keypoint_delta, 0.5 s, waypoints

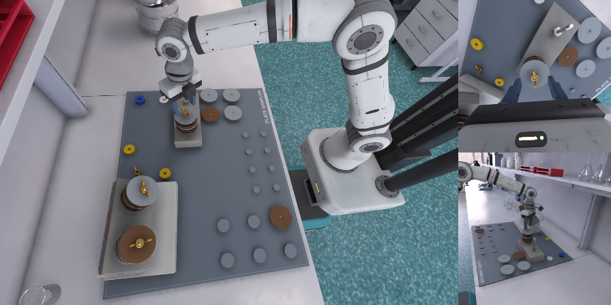R -90 526 428, 0 100 1, 71 0 70, 56. Base. Camera 710, 9 89 45, 99 -10 0

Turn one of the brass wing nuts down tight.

R498517489500500501500500501 B500500500
